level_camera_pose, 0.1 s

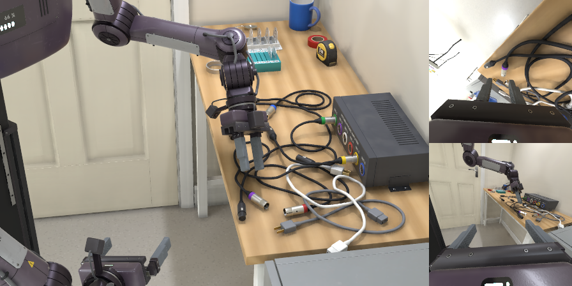R -149 881 998, 28 15 95, 94 -22 -25, 110. L 79 915 1300, 15 73 -66, 71 38 59, 36. Camera 992, 0 55 84, 100 0 0
R463720500528515595594478475110 L520729575515573434571538559036

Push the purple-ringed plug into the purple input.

L520730574515573434571538559036
